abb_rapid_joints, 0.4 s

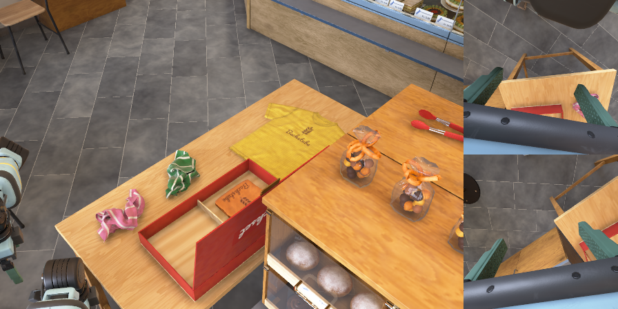R joints 143 22 -90 97 -62 98 -103, 428 -60 372, 0 0 -100, 0 100 0, 110. L joints 144 42 -70 129 134 -103 101, 266 159 396, 0 0 -100, -8 100 0, 110. Torso joints 435. Base. Camera 616 -677 1433, 22 69 -69, 95 -32 -2
T_ROB_R: MoveAbsJ [142.6,22.0,-89.6,97.0,-61.6,97.5,-102.9], vmax, fine, tool0;
T_ROB_R: g_MoveTo 110.0;
T_ROB_L: MoveAbsJ [143.8,42.3,-70.4,129.5,134.0,-103.3,101.0], vmax, fine, tool0;
T_ROB_L: g_MoveTo 110.0;
Set_torso [434.8];
Set_base [0.0,0.0,0.0];

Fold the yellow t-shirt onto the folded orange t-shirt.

T_ROB_L: MoveAbsJ [143.2,52.2,-72.5,129.7,132.0,-106.9,105.9], vmax, fine, tool0;
